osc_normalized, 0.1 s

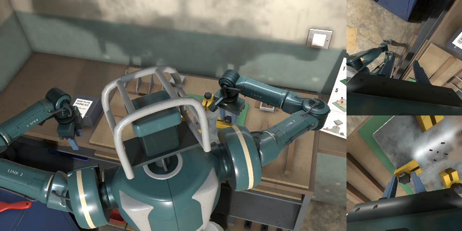R 397 -300 101, 0 0 -100, 75 66 0, 38. L 366 265 221, 0 0 -100, 96 -27 0, 48. Base. Camera -535 24 1280, 65 -8 -76, -22 -97 -9

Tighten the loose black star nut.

[0.000, 0.000, 0.000, 0.000, 0.000, 0.326, 0.31, 0.000, 0.000, 0.000, 0.000, 0.000, 0.000, 0.13, 0.000, 0.000, 0.000]
